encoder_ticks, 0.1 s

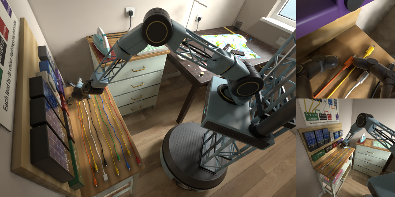R joints -17 62 5 83 -125 23 -142, 987 256 751, 76 -2 -65, 8 -99 13, 30, tips 0 -27 158, 30 124 157, 0 26 160, -30 125 157. Torso joints 448. Base. Camera 335 702 1519, 18 -64 -75, -92 -37 10
1853,2757,2101,2989,625,2307,435,30,0,-27,158,30,124,157,0,26,160,-30,125,157,448,0,0,2048

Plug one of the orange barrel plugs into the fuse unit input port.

1850,2761,2100,2981,632,2308,436,30,0,-28,158,30,125,157,0,26,160,-30,124,157,448,0,0,2048
